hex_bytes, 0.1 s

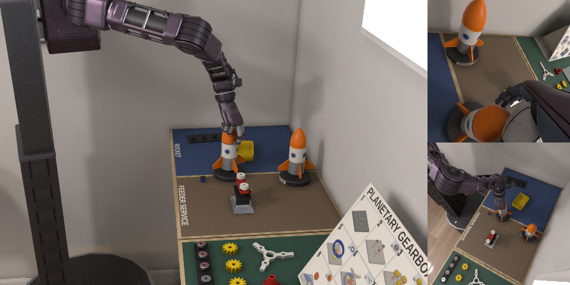R 62 723 1554, -17 96 24, 56 30 -78, 61, tips 12 3 105, 20 77 106, 6 77 106, -8 33 52, -19 34 46. Base. Camera 873, 0 44 90, 100 -1 0

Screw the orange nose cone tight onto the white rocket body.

8067FF7FB80273B57F3C080080080080080080080080080080180D8198057F9815800800800
